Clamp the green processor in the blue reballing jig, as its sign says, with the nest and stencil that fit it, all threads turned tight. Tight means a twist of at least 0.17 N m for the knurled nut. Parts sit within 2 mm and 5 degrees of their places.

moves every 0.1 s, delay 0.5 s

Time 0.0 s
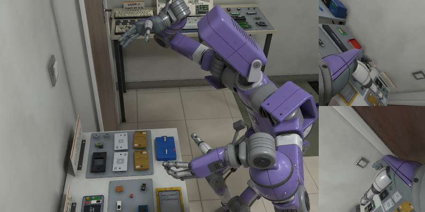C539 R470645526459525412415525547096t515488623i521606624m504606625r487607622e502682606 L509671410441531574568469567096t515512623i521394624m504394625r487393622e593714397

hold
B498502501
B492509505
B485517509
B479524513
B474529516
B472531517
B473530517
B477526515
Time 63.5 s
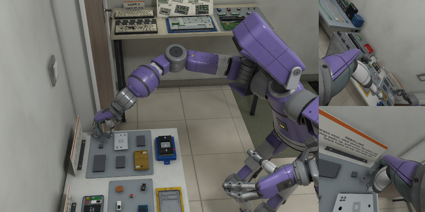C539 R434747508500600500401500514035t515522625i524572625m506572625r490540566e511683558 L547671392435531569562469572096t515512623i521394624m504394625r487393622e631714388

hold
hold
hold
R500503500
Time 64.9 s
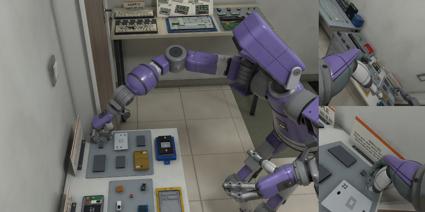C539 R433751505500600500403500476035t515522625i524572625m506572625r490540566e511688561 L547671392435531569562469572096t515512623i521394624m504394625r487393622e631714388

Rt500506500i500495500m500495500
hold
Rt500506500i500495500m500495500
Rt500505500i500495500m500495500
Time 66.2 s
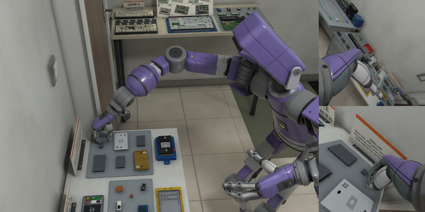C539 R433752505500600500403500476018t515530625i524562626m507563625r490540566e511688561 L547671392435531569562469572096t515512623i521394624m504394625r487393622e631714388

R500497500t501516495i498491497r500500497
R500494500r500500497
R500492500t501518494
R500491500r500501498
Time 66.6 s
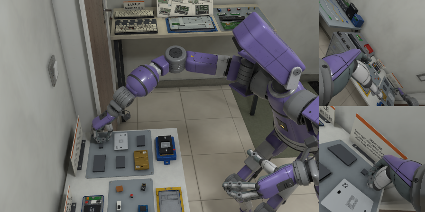C539 R433752505500600500403500476016t516532624i524563626m506563625r490540562e511688561 L547671392435531569562469572096t515512623i521394624m504394625r487393622e631714388

R500491500i499491497r500501498
R500492500
R500493500
R500495500r500501499
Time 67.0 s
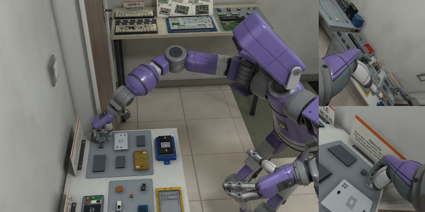C539 R433750505500600500403500476016t516532625i523562625m506562625r490540559e511687561 L547671392435531569562469572096t515512623i521394624m504394625r487393622e631714388

hold
hold
hold
R505497499500499500500
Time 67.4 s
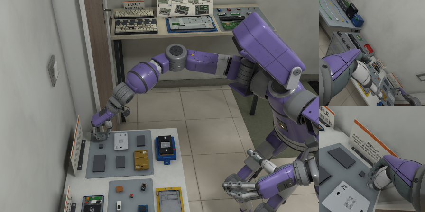C539 R433747505500600500403500476016t515532624i524562625m506562625r490541557e511686562 L547671392435531569562469572096t515512623i521394624m504394625r487393622e631714388

R513494499500498500500
R524490499500496500500
R535488499500494500500
R544487498500493500500e512490529
R551488498500492499500
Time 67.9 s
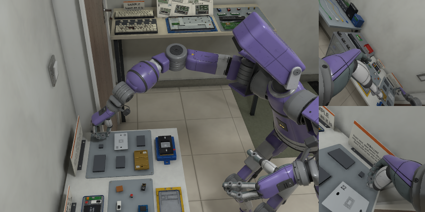C539 R433746505500600500403500476016t515532624i524562625m506562625r490542556e511685562 L547671392435531569562469572096t515512623i521394624m504394625r487393622e631714388

R553491497500492499500
R555495497500492499500
R555498497500493499500
R555499497500493499500
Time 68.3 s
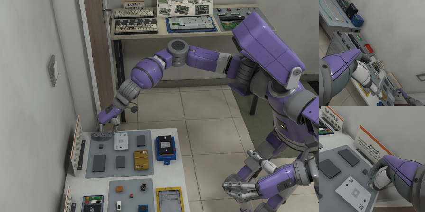C539 R445742504499600500405499470016t515532624i524562625m506562625r490542556e515682573 L547671392435531569562469572096t515512623i521394624m504394625r487393622e631714388

R554500497500492499500e510501515
R553500497501492499500
R546500497501493499500
R537501498500494499500
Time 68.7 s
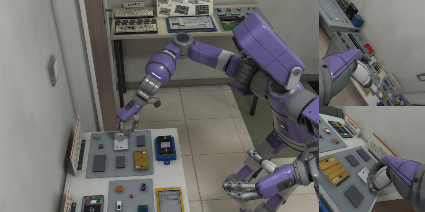C539 R467739503499600500409499459016t515532624i524562625m506562625r490542556e521682584 L547671392435531569562469572096t515512623i521394624m504394625r487393622e631714388

R525502499500495499500
R514504499500497499500
R506505499
R502506500
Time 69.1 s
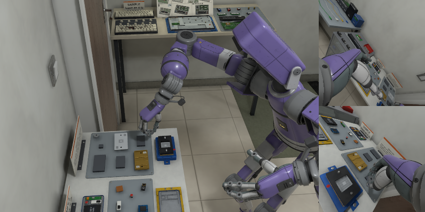C539 R489738502499600500414499450016t515532624i524562625m506562625r490542556e524683589 L547671392435531569562469572096t515512623i521394624m504394625r487393622e631714388

R500505500
R500504500
hold
hold
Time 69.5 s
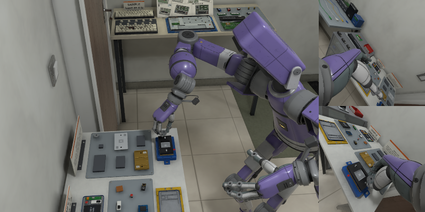C539 R499739501500600500417500445016t515532624i524562625m506562625r490542556e525684591 L547671392435531569562469572096t515512623i521394624m504394625r487393622e631714388

hold
hold
hold
hold
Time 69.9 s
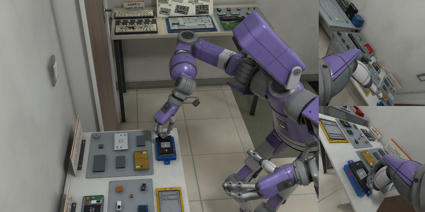C539 R499741501500600500417500445016t515532624i524562625m506562625r490542556e525685591 L547671392435531569562469572096t515512623i521394624m504394625r487393622e631714388

Rt502518494m500491496r500501500
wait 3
R500501501
R500502501
R500503501
R500503500
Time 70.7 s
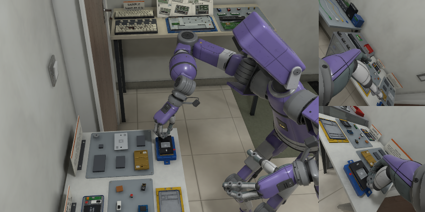C539 R499741501500600500417500445016t516532625i524562625m507562625r490543556e525685591 L547671392435531569562469572096t515512623i521394624m504394625r487393622e631714388

hold
R500502500
hold
R500501500
hold
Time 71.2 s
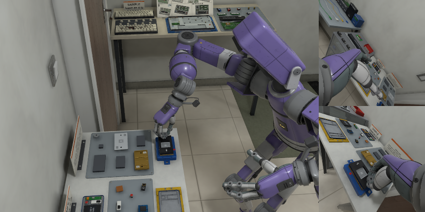C539 R499742502500600500417500445016t516532625i524562625m507562625r490543556e525685591 L547671392435531569562469572096t515512623i521394624m504394625r487393622e631714388

hold
R500500500500509500500t503520493i498490497m499490496
R500500500500521500500t503522492m499490495
R500501499500539500500m499489495e480487465
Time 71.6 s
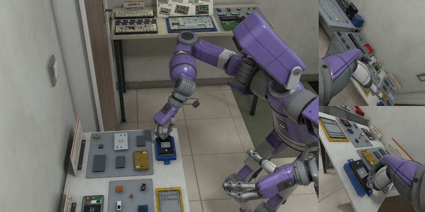C539 R499743502500600500417500445016t516532625i524562625m507562625r490543556e525685591 L547671392435531569562469572096t515512623i521394624m504394625r487393622e631714388

R499501499501554500500i498489496
R499500499501561500500e473484439
R499500500501561500500t502522492m500490496
R499501500501562500500e487483440
R499500500501561500500e494479447
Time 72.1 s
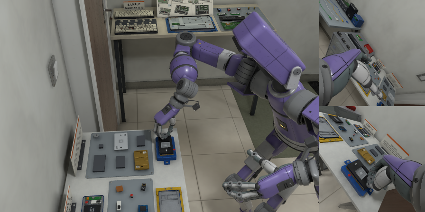C539 R499743502501600500404500471015t516532624i524562625m506562625r490543556e521683584 L547671393435531569562469572096t515512623i521394624m504394625r487393622e631714388

R499500500501562501500e498482455
R499500500501561500500e499492464
R499500500501562500500
R499500500500562500500e498507487
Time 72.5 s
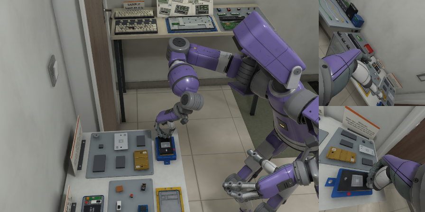C539 R499743501501600499417501556015t516531625i524561625m506561625r490543556e512677560 L547671392435531569562469572096t515512623i521394624m504394625r487393622e631714388

R499500500500563500500
R499500500500561500500
R500500500499561500500
R500500500499561500500e500505522
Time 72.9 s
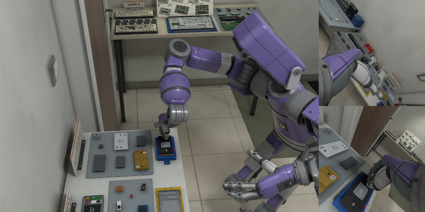C539 R499743501500600500492500600015t515531624i524561625m506562625r490543556e511673545 L547671392435531569562469572096t515512623i521394624m504394625r487393622e631714388

R500500501499562500500
R500500500500563500500
R500500500500561500500
R500500500499562500500
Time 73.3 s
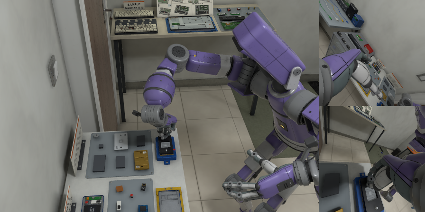C539 R499743501499600500573500568015t516531624i524562625m506562625r490543556e510678545 L547671392435531569562469572096t515512623i521394624m504394625r487393622e631714388

R500500500499562500500
R500500500499561500500
R500500500499559500500e524508551
R500500500499556500500
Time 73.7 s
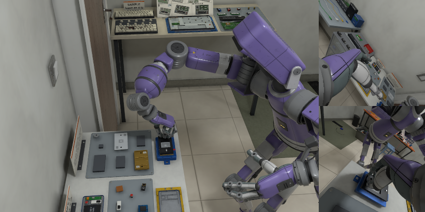C539 R499743501499600501599501485015t516531624i524562625m507561625r490543556e512679560 L547671392435531569562469572096t515512623i521394624m504394625r487393622e631714388

R501500499499538499500
R501499499499517499500
hold
hold
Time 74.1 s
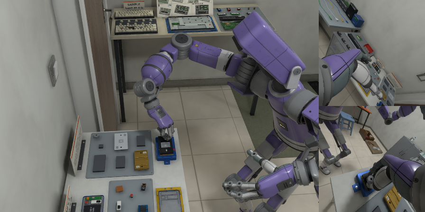C539 R499743502499600501552501414015t516531625i524562625m507561625r490543556e520681582 L547671392435531569562469572096t515512623i521394624m504394625r487393622e631714388

R500500499500497500500t502520494i498492498m499492497
R500500499500494500500t501508498i499497499m500496499
R500500499500486500500t500499500i501500500m501500500e494505493
R500500499501476500500t500499500i500501500m500501500
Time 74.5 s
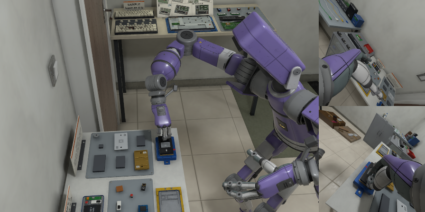C539 R499743502500600500519500402015t515531625i524561625m507561625r490543556e524683589 L547671392435531569562469572096t515512623i521394624m504394625r487393622e631714388

R500501500501460500500t499499500i500502500m500502500
R500500500500447500500t500499500i500502500m500503500
R500500499500440499500t499497500i500503500m500504500
R500500499500438500500e479496444
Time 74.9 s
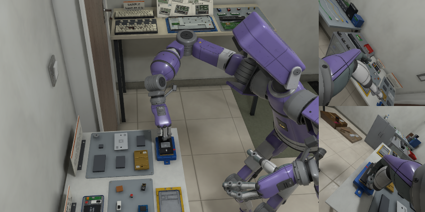C539 R499743501500600500529500404018t516530625i524562625m507562625r490543556e523684588 L547671392435531569562469572096t515512623i521394624m504394625r487393622e631714388

R500500499501438500500r500499503
R500499500501439500500r500499505e490493450
R500500500501439500500i500501500r500499505
R499500500501438501500t500500499r500499505e497492463
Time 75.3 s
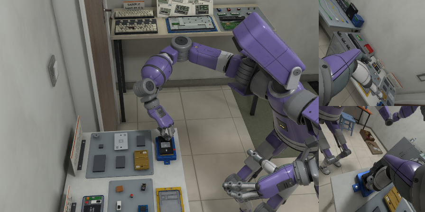C539 R499743502500600500584500445023t516527625i524565625m507565625r490543556e515684572 L547671392435531569562469573096t515512623i521394624m504394625r487393622e631714388

R499500500501439501500r500499505e501484471
R500500500500439500500r500499504e503479478
R500500500500438500500
R500500500500438500500e504484500
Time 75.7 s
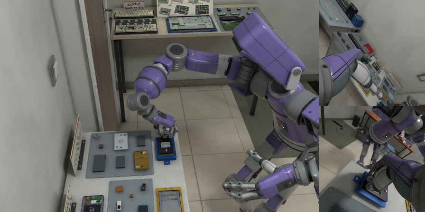C539 R499743501500600499595500532026t515526625i524567625m506567625r490542560e510682552 L547671392435531569562469572096t515512623i521394624m504394625r487393622e631714388

R500500500500439501500
R500499500500440501500
R500499500500439500500
R500500500500439500500
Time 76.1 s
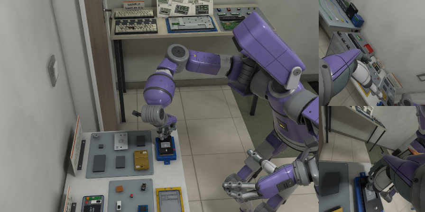C539 R499743501500600499535500594027t515526624i524567625m506567625r490541565e511675543 L547671392435531569562469572096t515512623i521394624m504394625r487393622e631714388

R500500500500439500500
R501501500500439500500e508515553
R500500500500439500500
R500500501500440500500e520529566
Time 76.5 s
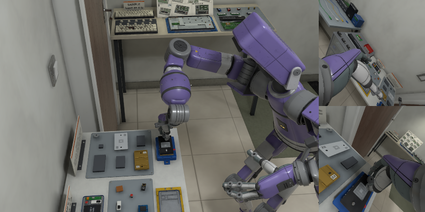C539 R499743501500600500448500586027t515526624i524567625m506567625r490541566e512671550 L547671392435531569562469572096t515512623i521394624m504394625r487393622e631714388

R500500500500440500500
R499500501500444500500
R498499500499463500500
R498499500498484500500
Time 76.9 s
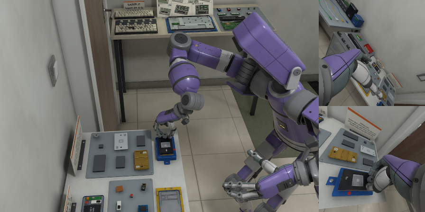C539 R499743501500600500401500514027t515526624i524567625m506567625r490541566e516675570 L547671392435531569562469572096t515512623i521394624m504394625r487393622e631714388

hold
hold
hold
hold
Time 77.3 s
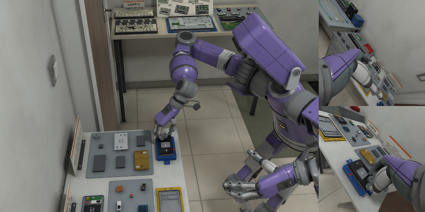C539 R499743501499600501418500442027t515526624i524567625m506567625r490541566e525685590 L547671393435531569562469572096t515512623i521394624m504394625r487393622e631714387

R500501501500501500500t500503500i500495500m500495500
R500501501500502500500t500504500
R500500500500503500500i500495500m500495500
R500500499500506500500t500499500i500495500m500495500
R500500500501513500500i500494500m500500499
